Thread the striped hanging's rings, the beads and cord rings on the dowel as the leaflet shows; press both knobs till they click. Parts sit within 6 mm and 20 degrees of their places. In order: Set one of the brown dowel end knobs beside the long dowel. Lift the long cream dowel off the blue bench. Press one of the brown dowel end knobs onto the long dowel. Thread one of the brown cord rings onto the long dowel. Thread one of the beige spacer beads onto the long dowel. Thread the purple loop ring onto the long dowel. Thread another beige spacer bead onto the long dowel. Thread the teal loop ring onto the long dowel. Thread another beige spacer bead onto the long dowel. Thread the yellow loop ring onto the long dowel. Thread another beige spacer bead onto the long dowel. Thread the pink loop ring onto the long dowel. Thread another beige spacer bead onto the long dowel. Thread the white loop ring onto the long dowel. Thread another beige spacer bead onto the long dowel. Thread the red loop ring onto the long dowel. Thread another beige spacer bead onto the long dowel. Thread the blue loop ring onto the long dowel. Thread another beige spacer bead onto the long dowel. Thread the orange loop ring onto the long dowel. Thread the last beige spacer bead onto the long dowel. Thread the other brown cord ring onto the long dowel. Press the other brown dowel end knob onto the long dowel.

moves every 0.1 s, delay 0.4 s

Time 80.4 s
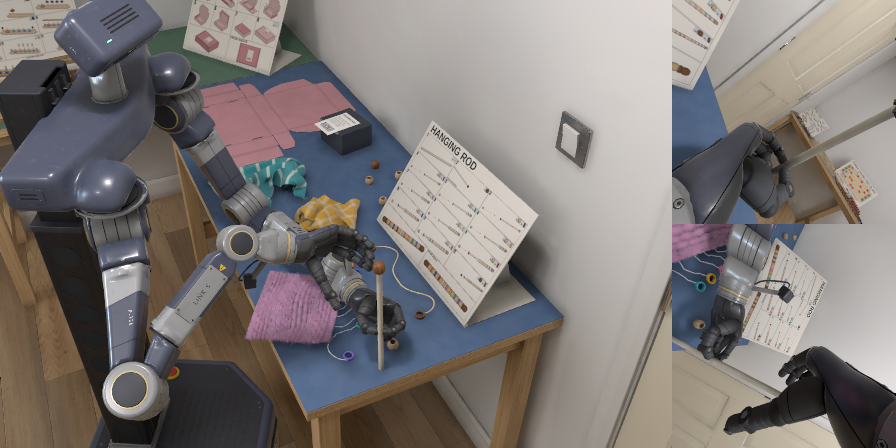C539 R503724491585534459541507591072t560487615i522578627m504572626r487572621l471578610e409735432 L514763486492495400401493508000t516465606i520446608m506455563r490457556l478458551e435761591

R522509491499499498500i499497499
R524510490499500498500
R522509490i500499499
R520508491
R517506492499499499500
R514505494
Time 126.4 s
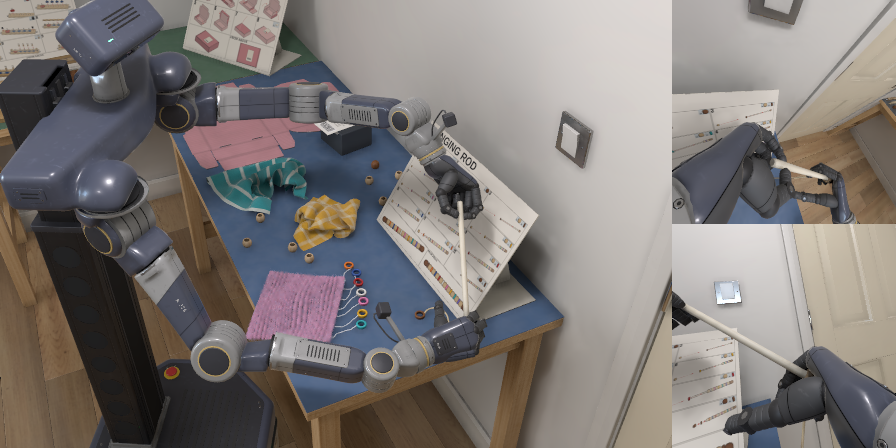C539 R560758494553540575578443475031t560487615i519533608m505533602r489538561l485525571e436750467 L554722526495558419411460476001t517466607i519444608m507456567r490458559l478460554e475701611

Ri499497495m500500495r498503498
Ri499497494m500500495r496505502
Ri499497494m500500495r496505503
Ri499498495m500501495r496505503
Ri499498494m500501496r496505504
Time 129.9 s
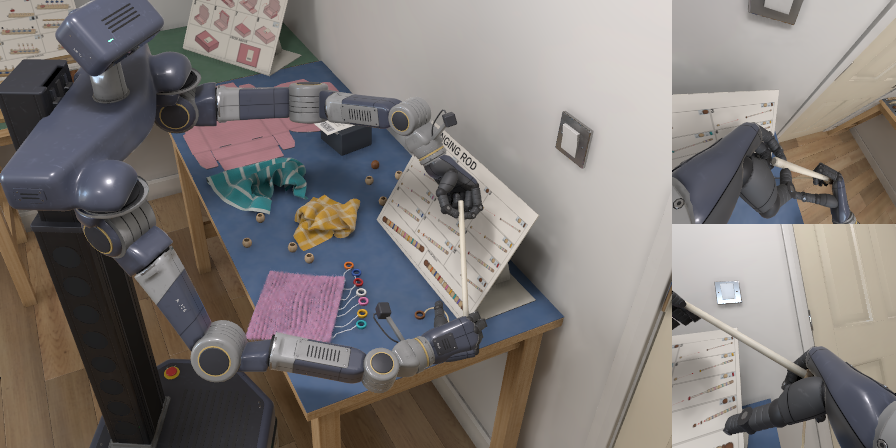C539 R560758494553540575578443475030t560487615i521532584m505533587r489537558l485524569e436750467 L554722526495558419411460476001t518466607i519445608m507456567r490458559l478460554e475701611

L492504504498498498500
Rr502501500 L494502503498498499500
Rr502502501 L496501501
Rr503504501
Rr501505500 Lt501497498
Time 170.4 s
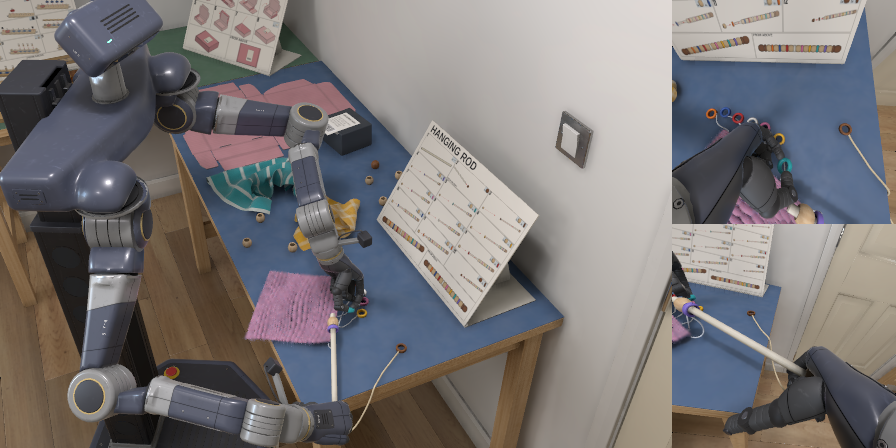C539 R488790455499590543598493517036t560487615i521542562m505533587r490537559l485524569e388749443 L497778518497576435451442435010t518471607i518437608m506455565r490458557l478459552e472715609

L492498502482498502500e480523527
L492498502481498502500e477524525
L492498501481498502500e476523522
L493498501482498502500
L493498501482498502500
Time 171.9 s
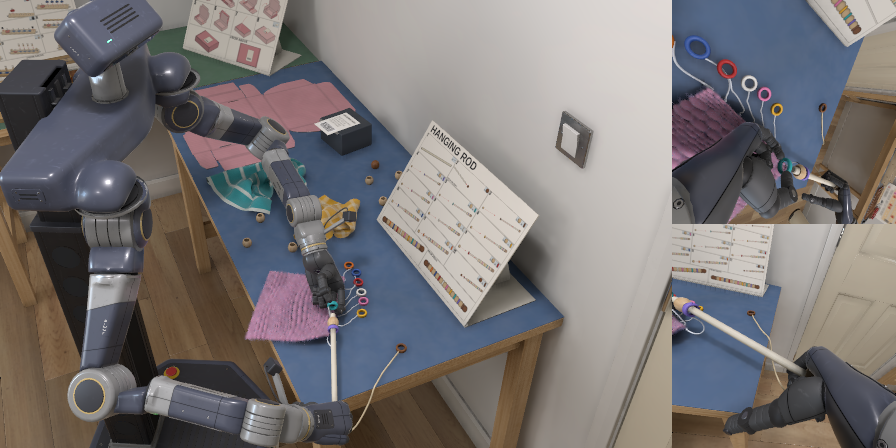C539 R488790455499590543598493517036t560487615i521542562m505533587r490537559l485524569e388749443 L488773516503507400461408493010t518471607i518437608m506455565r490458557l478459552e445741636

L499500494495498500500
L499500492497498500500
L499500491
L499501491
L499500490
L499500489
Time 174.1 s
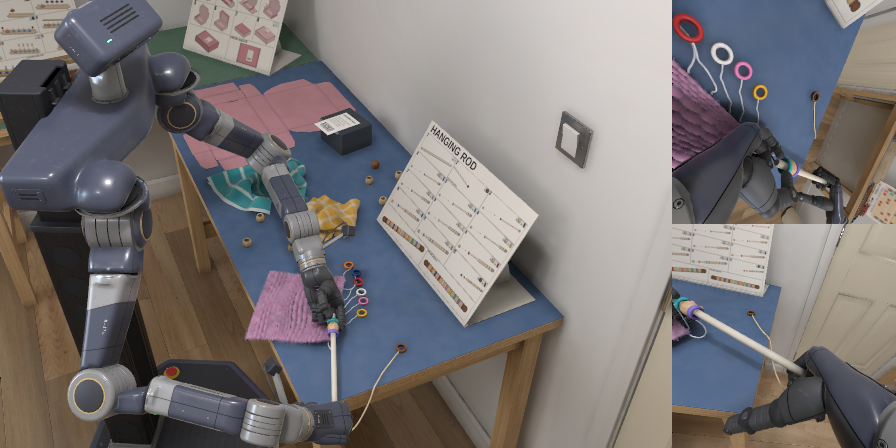C539 R488790455499590543598493517036t560487615i521542562m505533587r490537559l485524569e388749443 L489774505505503400461408496012t518472607i518436608m506455565r490458557l478459552e447747626

Lm500500505l501501505
Lr500500502
Lr500500502
L499499502r500500502l500500502
L499498511r500500502
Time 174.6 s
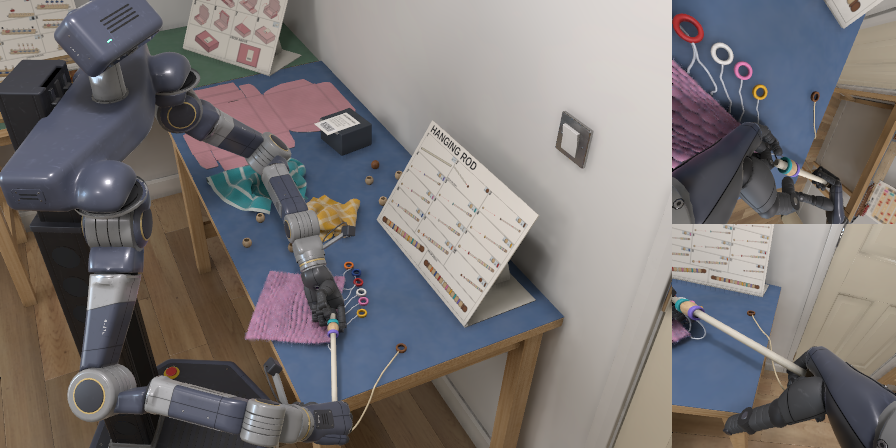C539 R488790455499590543598493517036t560487615i521542562m505533587r490537559l485524569e388749443 L489774505505503400461408496020t517478607i517429607m506456572r490459562l479461555e447747626

L499498522r500500502
L502496529503500500500e497489523
L504494533506501500500e503481525
L507492538510501499500e507474526
R499499500 L510491542514501499500e509469525
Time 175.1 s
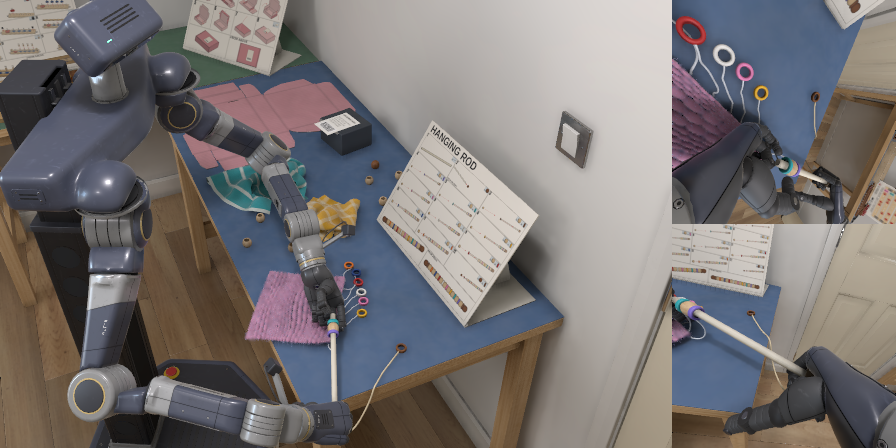C539 R488790455499590543598493517036t560487615i521542562m505533587r490537559l485524569e388749443 L489774508505503400461408495020t517478606i517429607m506456574r490459565l479461559e445746630

L512490544517501499500e510464523
L513488545518502499500e510462521
L513488545518502500500e509462518
L513488545518501500500e506463517
L514488545518501499500e505464513
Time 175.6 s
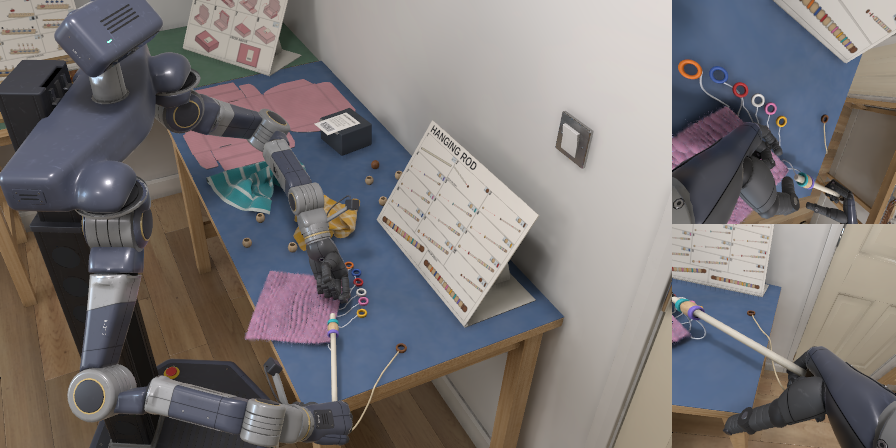C539 R488790455499590543598493517036t560487615i521542562m505533587r490537559l485524569e388749443 L492771528504521402460411479020t516478606i517429607m506456574r490459565l479461560e447732644

L514489545518502499500e504466510
L513490544518502499500e502469509
L513491544517501499500e501470507
L513495544517501500500e501473505
L513501544518501500500e502476502
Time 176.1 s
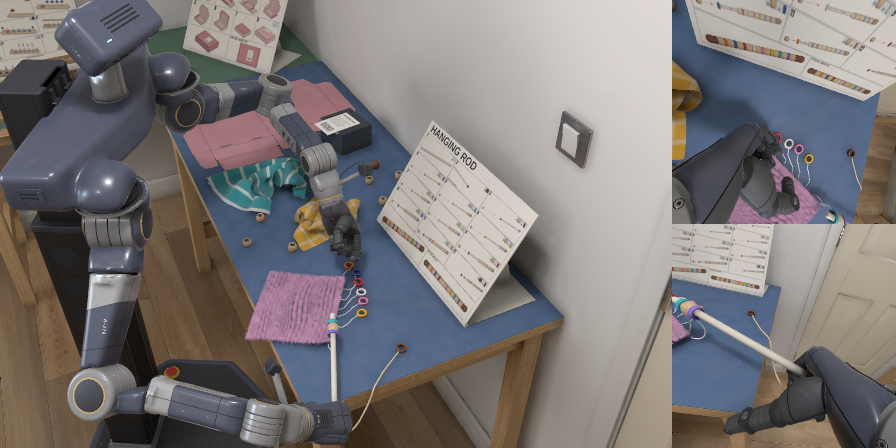C539 R488790455499591543598493517036t560487615i521542562m505533587r490537559l485524569e388749443 L499766553502552415459422452020t516478606i517429607m506456574r490459565l479461560e450712653

L513507543518501499500
L513511542518501499500
L513513542518501499500e504489497
L513513543518501499500e504489497
L512514543517501499500e503491496
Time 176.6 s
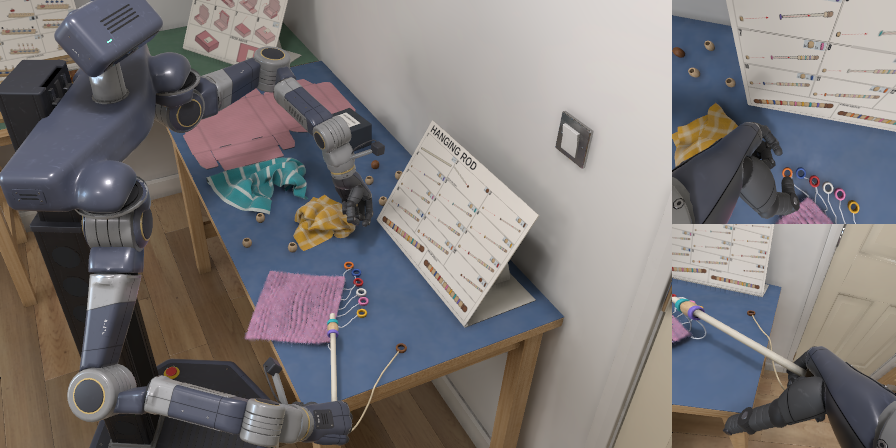C539 R488790455499591542598493517036t560487615i521542562m505533587r490537559l485524569e388749443 L506765578500577436458442430020t517478606i517429607m506456574r490459565l479461560e450699655

L512514542517501499500e505494496
L512514542518501499500e507497494
L512514542518501499500e507499494
L512514540517501499500e508501493
L511513537515501500500e508500492
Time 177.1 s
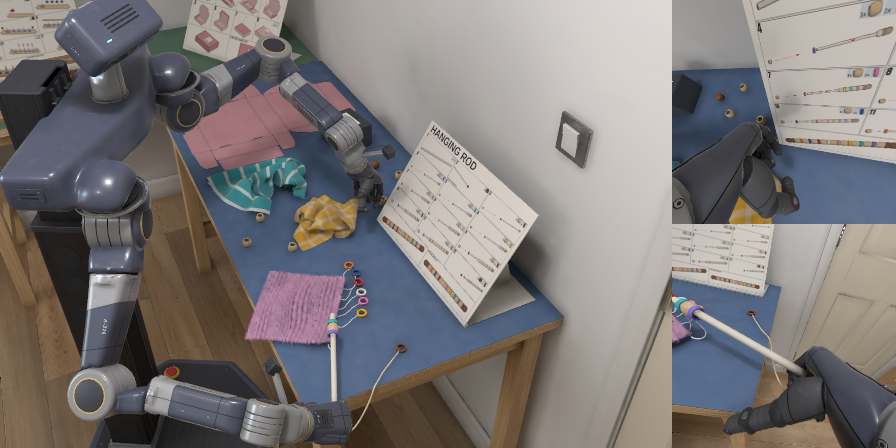C539 R488790455499591543598493517036t560487615i521542562m505533587r490537559l485524569e388749443 L513774603500593464456468416020t516478606i517429607m506456574r490459565l479461560e451694654

L508510528512501500500
L505506518508501499500
L501503509504500499500
hold
hold
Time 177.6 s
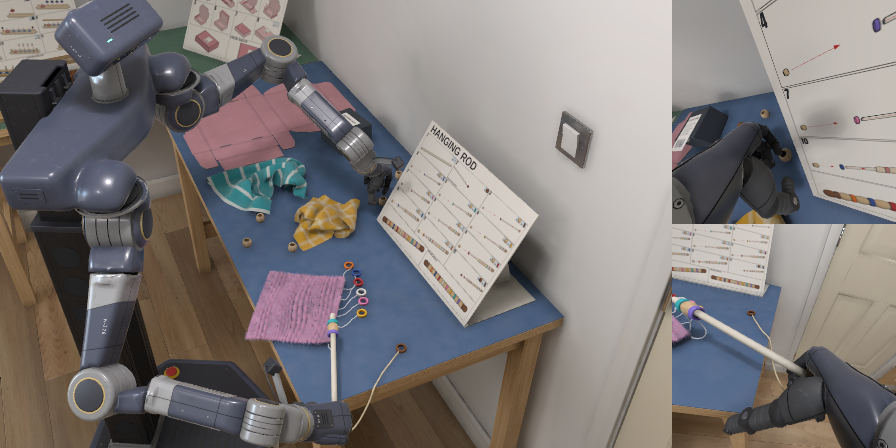C539 R488790455499591542598493517036t560487615i521542562m505533587r490537559l485524569e388749443 L520781626499600494454495412020t516478606i517429607m506456574r490459565l479461560e455693651

L499499500
hold
hold
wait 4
L499508500
L500515500
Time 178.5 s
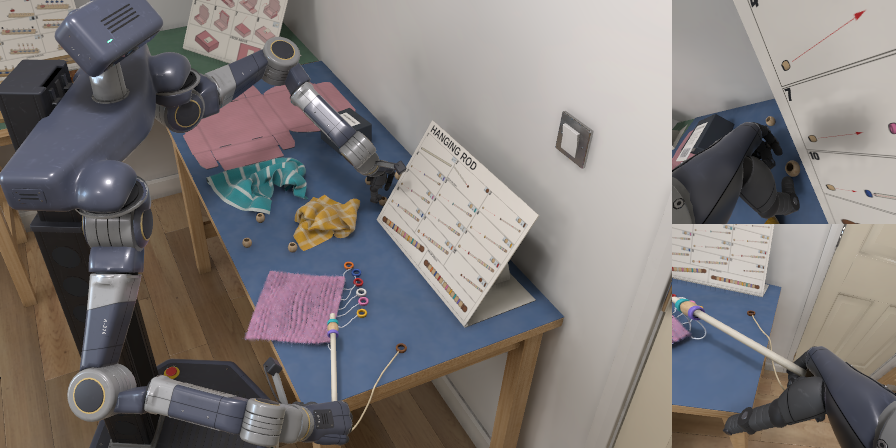C539 R488790455499591542598493517036t560487615i521542562m505533587r490537559l485524569e388749443 L520783629500600500453500412020t516478606i517429607m506456574r490459565l479461560e455694651

L500515500501500500500
L500512500
L500507500
L499504501
hold
hold
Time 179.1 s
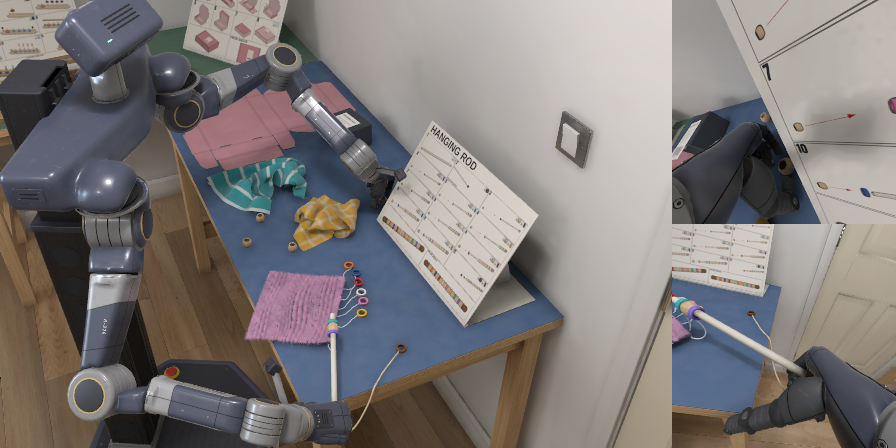C539 R488790455499591542598493517036t560487615i521542562m505533587r490537559l485524569e388749443 L521789629500600500453500412020t516478606i517429607m506456574r490459565l479461560e456698649

hold
Lt501495500i501505500
hold
hold
Lt500498500i500505500
Lt500498500
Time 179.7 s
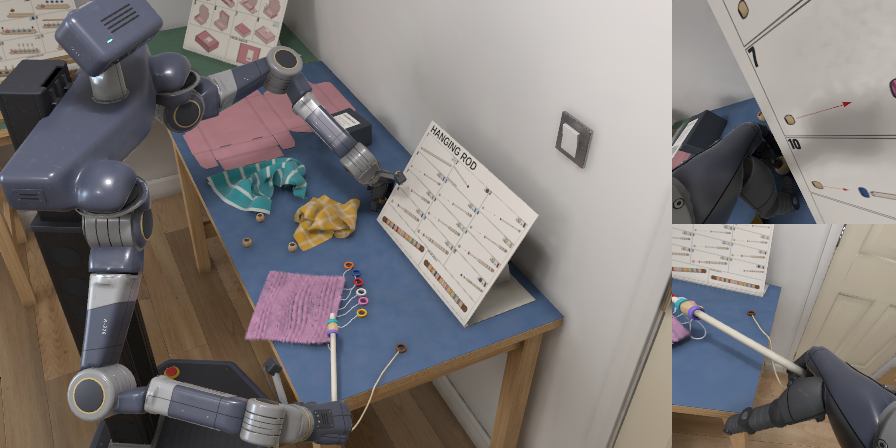C539 R488790455499591542598493517036t560487615i521542562m505533587r490537559l485524569e388749443 L521790629500600500453500412019t517477607i517430607m506456574r490459565l479461560e456699649

Lt500498500i500505500
Lt500501500i500501500
L499500500t500499499i500502499m500500499r500500499l500500499
Lt500498498i500503498m500500497r500500497l501500497
Lt501496498i501504498
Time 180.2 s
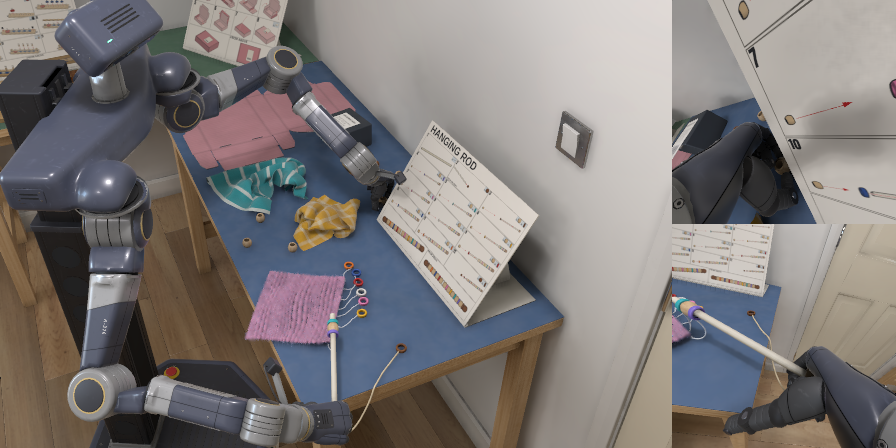C539 R488790455499591542598493517036t560487615i521542562m505533587r490537559l485524569e388749443 L521790629500600500453500412011t517473607i518437608m506456574r490459565l479461560e456699649

Lm500500497r500500497
Lt500497499m500500497r500500497l501500497
Lm500500497
Li500504499m500500497r500500497
Lm500500497l500499498
R499499505 L499495500
R499499513 L499487499499500500500i501505498m500499498r500499498e500490501
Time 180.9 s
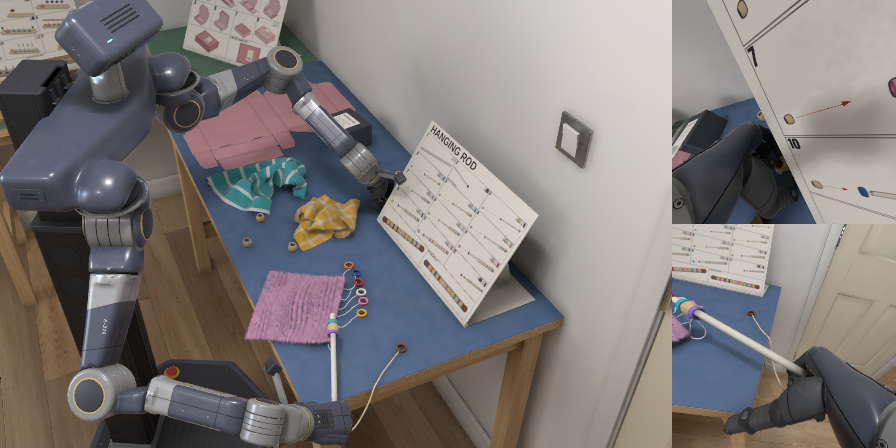C539 R488790455499591542598493517036t560487615i521542562m505533587r490537559l485524569e388749443 L521790629500600500453500412009t518471606i518437607m506456569r490459561l479461556e456699649

R499499517500500501500 L497482494497500500500
R499499515 L494482486494499501500r499499499l500499499
R499499510 L491486476489498501500
R499500505 L488491466485498501500e495501505
R499500502 L486494460483498502500e496504504
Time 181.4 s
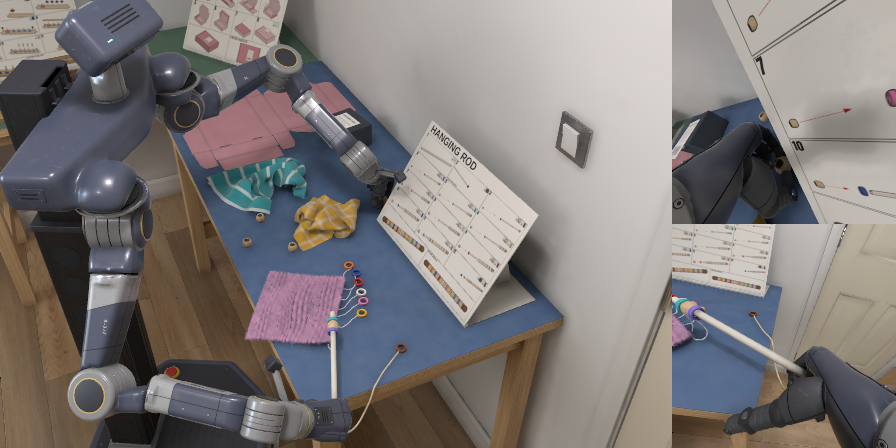C539 R488790459499590543598493517036t560487615i521542562m505533587r490537559l485524569e388750445 L521786629500600500453500412009t518470606i518437608m506455565r490459558l479460553e455696650

L485496458482498502500e496506504
L484497458481498502500e496511503
L485496458481498502500e496511503
L485496458481498503500
L484497457481498503500
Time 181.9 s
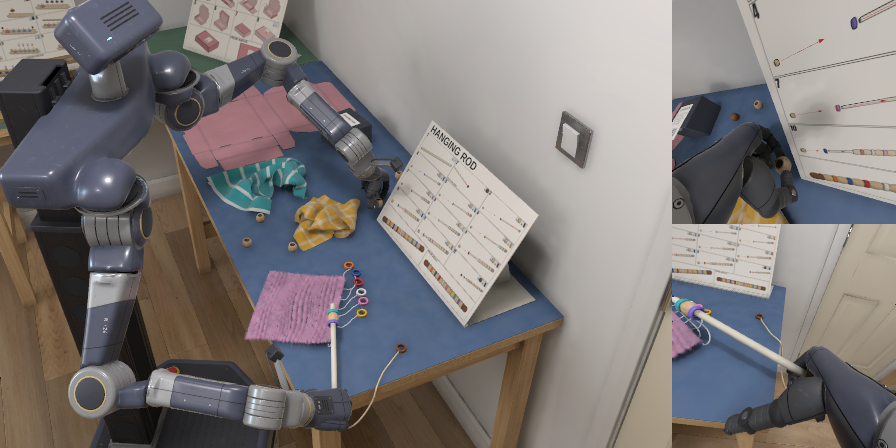C539 R488790462498591542598494517036t560487615i521542562m505533587r490537559l485524569e387751446 L515781611498597475456477413009t518470606i518437608m506455565r490459558l478459552e453696653

L485497458482498502500
L484497457482498502500e497519499
L484497457481497502500e497519498
L485497457481497502500e496522497
L485497458481498502500e496524495
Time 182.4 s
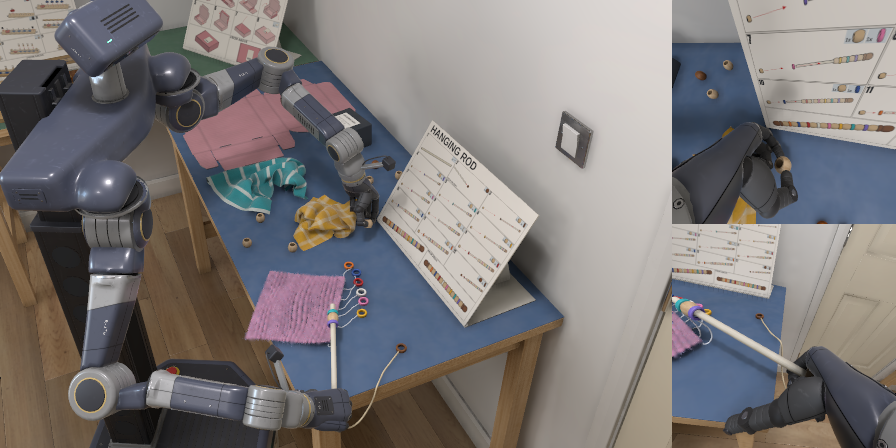C539 R488790462498591542598494517036t560487615i521542562m505533587r490537559l485524569e387751445 L508779586497582443461447425009t518470606i518437608m506455565r490459558l478459552e450705654

L485498457482498502500e496525494
L484498457482498502500e495527493
L484498457481498501500e494528491
L484498457481498501500t499499500m500500499r500499500e494529489
L484498456482498502500e494530486
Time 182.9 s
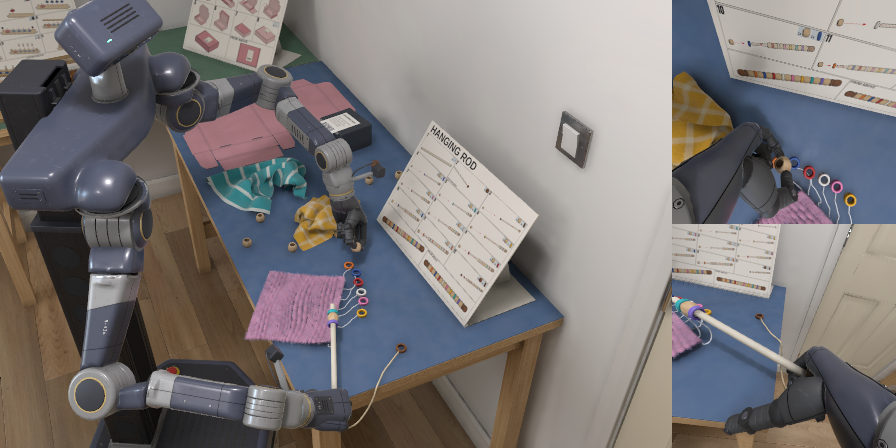C539 R488790462498591542598494517036t560487615i521542562m505533587r490537559l485524569e387751445 L500776561498558418467423446009t518470606i518437608m506455565r490459558l478459552e449717652

L484498457482497502500e493530484
L485498460483497502500t500497498i501506498e492528483
L487499467486498502500e493523484
L492499477490499501500e495516488
L495499487494499500500e497510493
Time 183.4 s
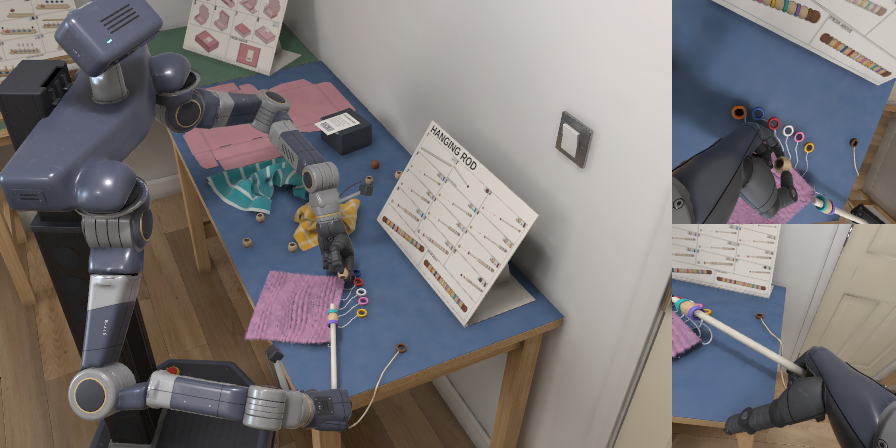C539 R488790462498591542598494517036t560487615i521542562m505533587r490537559l485524569e387751445 L492774536500527404471408474010t517471607i518437608m506455564r490458558l479459552e446733645

L497499495
hold
hold
hold
hold
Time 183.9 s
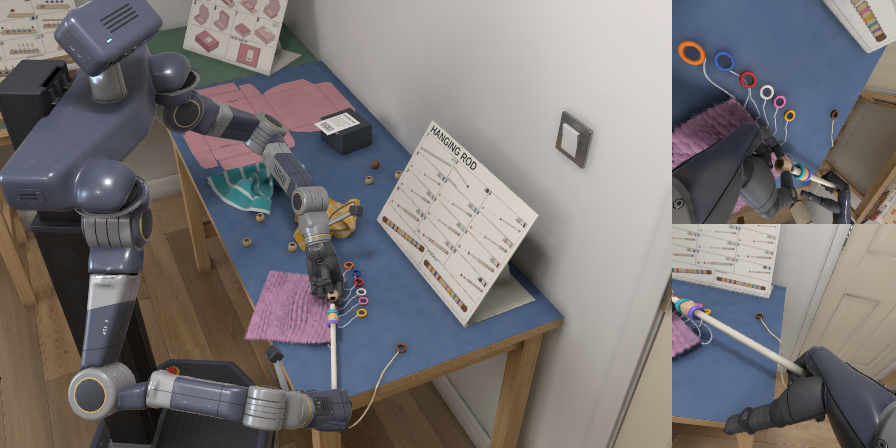C539 R488790462498590543598494517036t560487615i521542562m505533587r490537559l485524569e387751445 L488773522503507400473404492009t518470606i518437608m506455564r490458558l479459552e443740639

L500500502500502500500
L500501501500503500500
L499501497
L499500493
L499500490
L499500490
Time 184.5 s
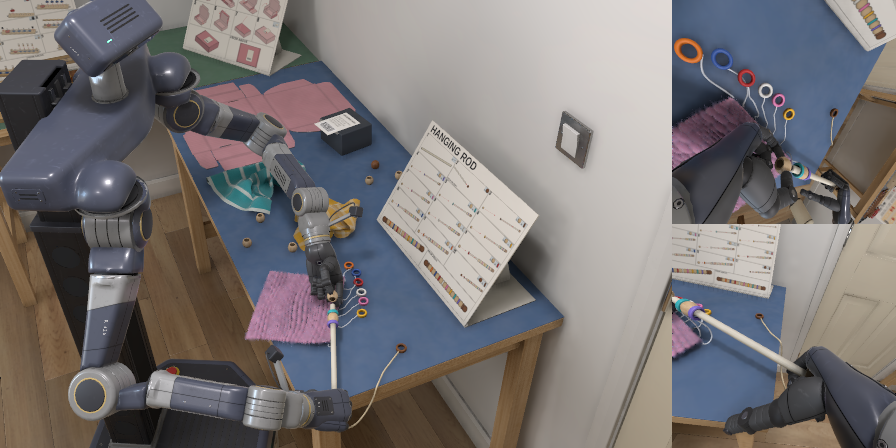C539 R488790462498591542598494517036t560487615i521542562m505533587r490537559l485524569e387751445 L488773522501507400473404493009t518470606i518437608m506455564r490458558l479459552e444740640

L499500490
L499500490
L499500490e507499492
L500500491
L499500491
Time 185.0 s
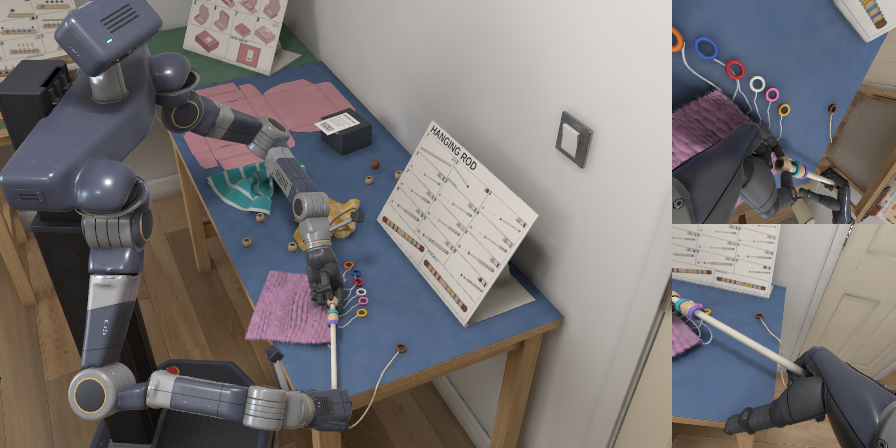C539 R488790462498591542598494517036t560487615i521542562m505533587r490537559l485524569e387751445 L488774517500507400473404493009t518470606i518437608m506455564r490458558l479459552e446741636

L499500491
L499500494
hold
hold
hold
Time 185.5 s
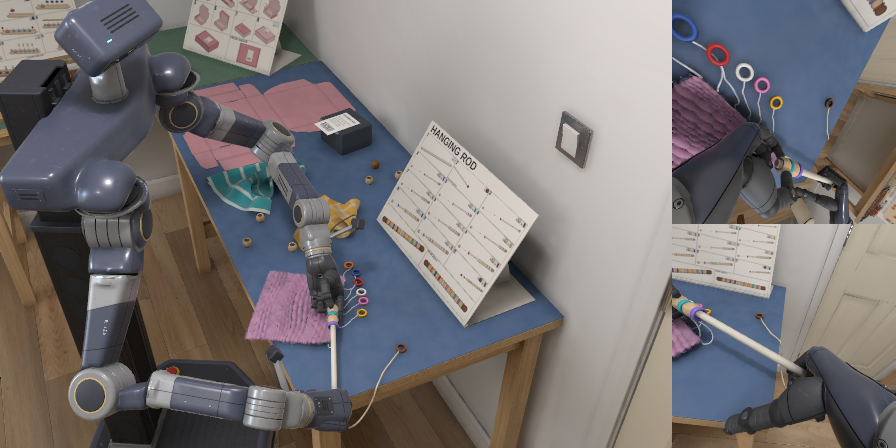C539 R488790462498591542598494517036t560487615i521542562m505533587r490537559l485524569e387751445 L488774511500507400473404493009t518470606i518437608m506455564r490458558l479459552e449741631

hold
Lt500498499i501504498
Lt500499500i500502500
Lt500501500i500499500
Lt500503500i500498500
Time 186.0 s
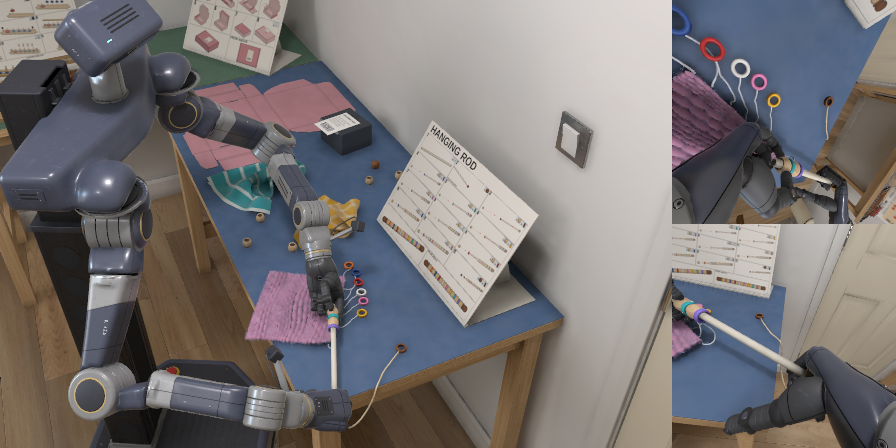C539 R488790462498590543598494517036t560487615i521542562m505533587r490537559l485524569e387751446 L488774511500507400473404493009t518470606i518437608m506455564r490458558l479459552e449741630

Lt500504500i500497499
Lt499505500i499496500
Lt499505500i499494500m500501504r500502503l500501502
Lt499503500i499495500m500501507r500503504l501502503
Lm500501507r500501507l500501505
Lm500500506r500500505
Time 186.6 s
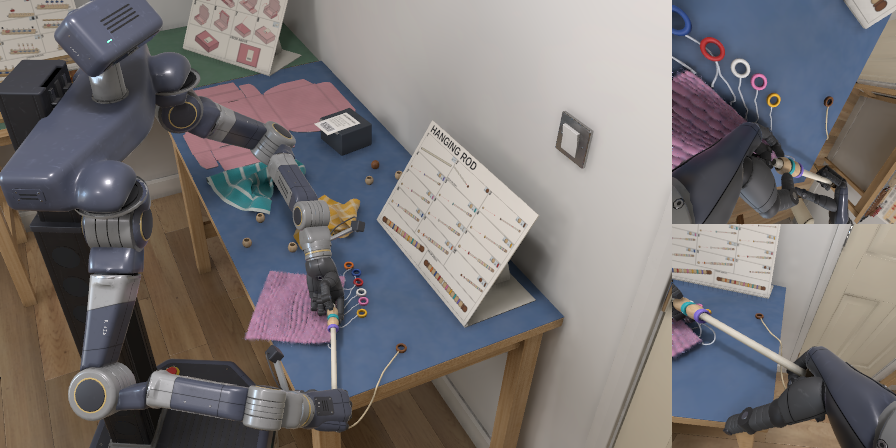C539 R488790462498590543598494517036t560487615i521542562m505533587r490537559l485524569e387751445 L488774511500507400473404493015t517475607i518433608m506455564r490458558l479459552e449741631

L499500502l500500503
L499499505r500500502
L499499509m500500501l501500502
L499498515
L500498520502501500500e496493515
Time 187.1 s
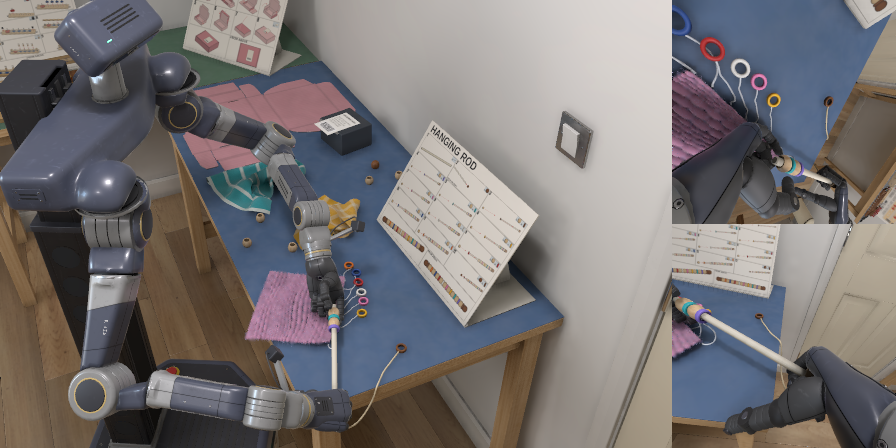C539 R488790462498590543598494517036t560487615i521542562m505533587r490537559l485524569e387751446 L489774511500508400473404493020t516478607i517429608m506456573r490460565l478461558e449741631

L503497520505502499500e503487512
L507497517509502498500e510484507
L510497511513502498500e519479499
R499499501500500499500 L513496507516503497500e526474492
L515496506517504496500e527472487
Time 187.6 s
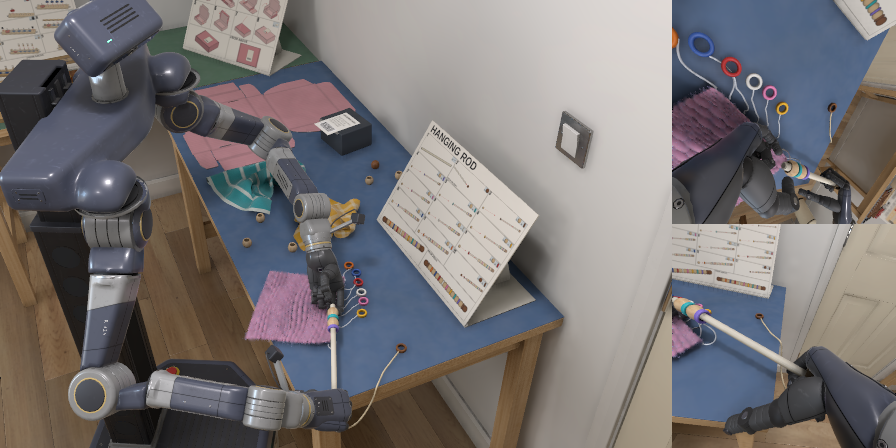C539 R488790462498591542598494517036t560487615i521542562m505533587r490537559l485524569e387751446 L489774519499511401472404490020t516478607i517429608m506456574r490460566l479461560e448739636

R499499501 L514496505518503496500e526472484
L513496504518503497500e525472481
L513498504518503497500e523472479
L510499503518503496500
L506500502518504496500
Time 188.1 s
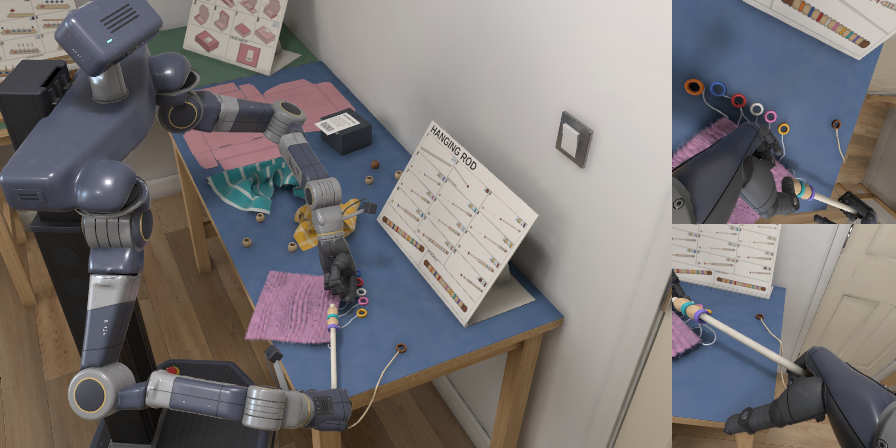C539 R488790462499591542598493517036t560487615i521542562m505533587r490537559l485524569e387751446 L496773524495540408466413464020t516478607i517428608m506456574r490460566l479461560e460725633

L504502501518504496500
L503503500518503496500
L502504499517503497500
L501504499517503497500e509484468
L501504499518503496500
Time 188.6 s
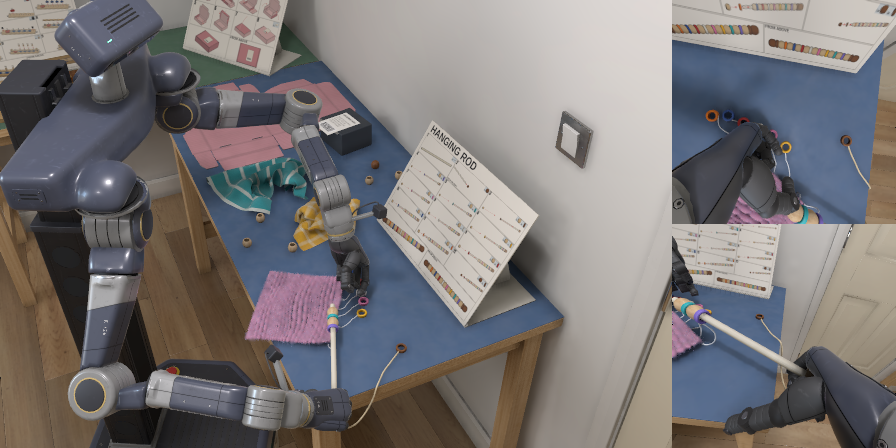C539 R488790462499591542598493517036t560487615i521542562m505533587r490537559l485524569e387751446 L501774526493568427458432440020t516478607i517428608m506456574r490460566l479461560e470712620

L502504499518504496500
L502505500518504496500
L501505500518503496500
L501505499518503497500
L501505499518503497500e495496463
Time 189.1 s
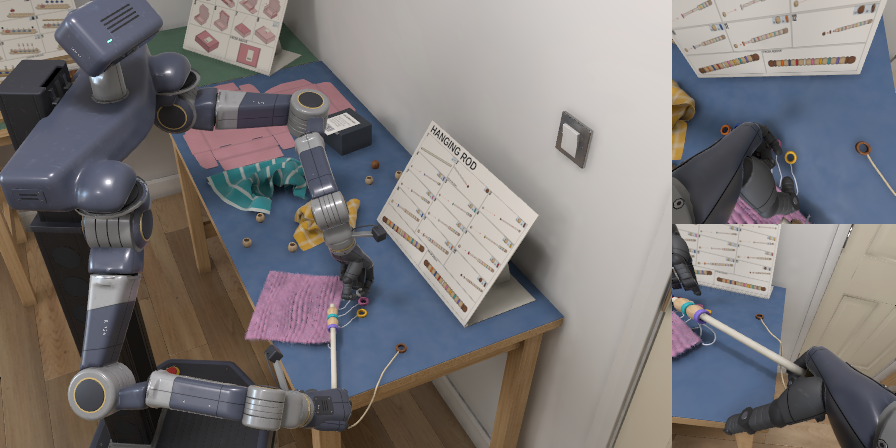C539 R488790462499591542598493517036t560487615i521542562m505533587r490537559l485524569e387751446 L503778526494589455451458424020t516478607i517428608m506456574r490460566l479461560e475705602

L501505499517503496500e494497463
Re501499497 L501504499515503496500e492501467
L501503500512502498500e492503476
L500502500508502498500
hold
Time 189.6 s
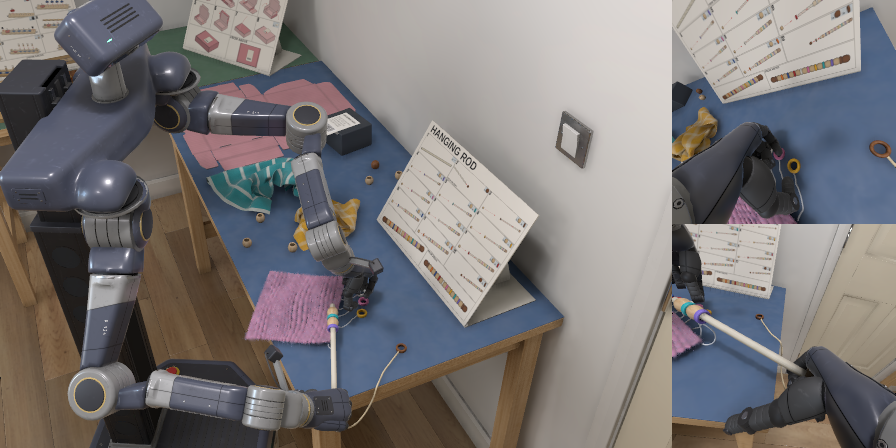C539 R488790462499591542598493517036t560487615i521542562m505533587r490537559l485524569e387752446 L504781526498599487444488418020t516478607i517428608m506456574r490460566l479461560e474703583

hold
hold
hold
hold
L499499501
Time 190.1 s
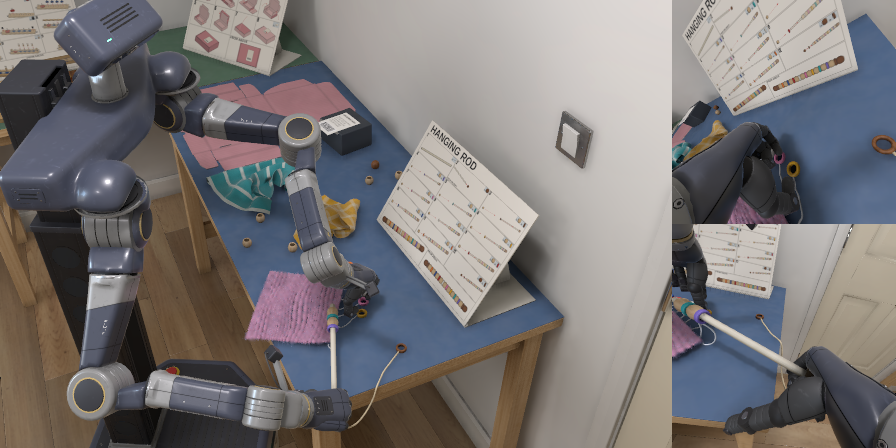C539 R488790462499591543598493517036t560487615i521542562m505533587r490537559l485524569e387751446 L505783526500600500442500419020t516478607i517428608m506456574r490460566l479461560e472704575

hold
hold
hold
hold
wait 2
L499503502500506500500
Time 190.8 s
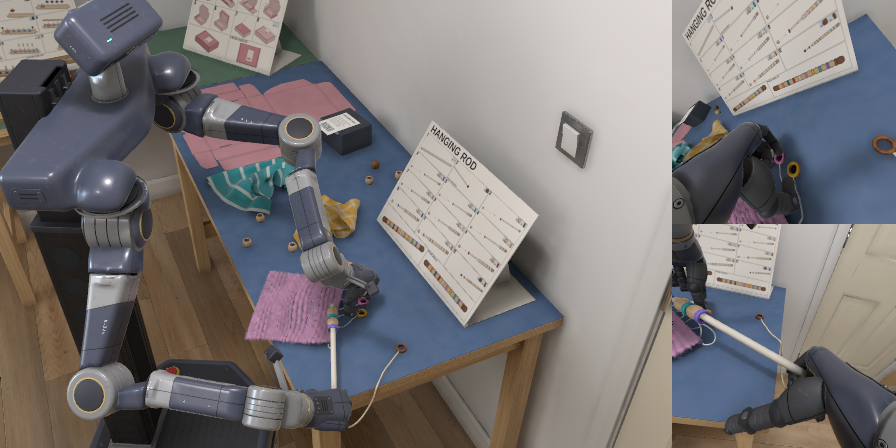C539 R488790462499591543598493517036t560487615i521542562m505533587r490537559l485524569e387751446 L505782526500600500442500419020t516478607i517428608m506456574r490460566l479461560e472704575

L499506503500511500500
L499509503500511500500
L500510502500508500500
L500511501500505500500
L499510501
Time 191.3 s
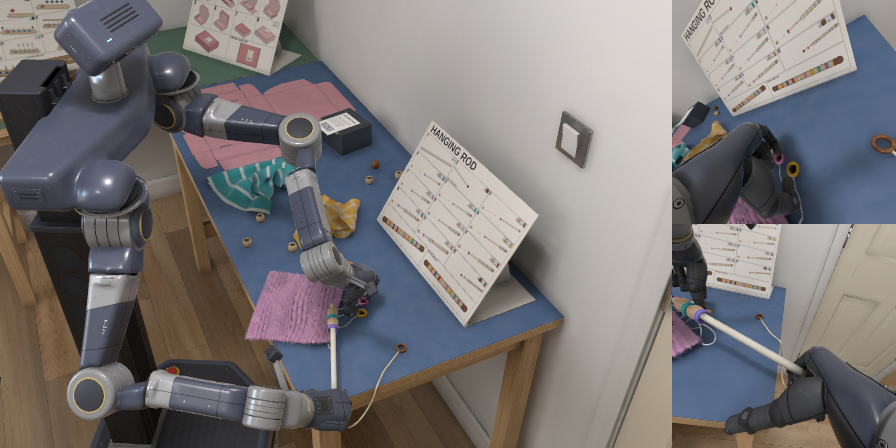C539 R488790462499590543598493517036t560487615i521542562m505533587r490537559l485524569e387751446 L505783527500600500437500422020t516478607i517428608m506456574r490460566l479461560e472704577

L499508501
L499505501
L499502501
hold
hold
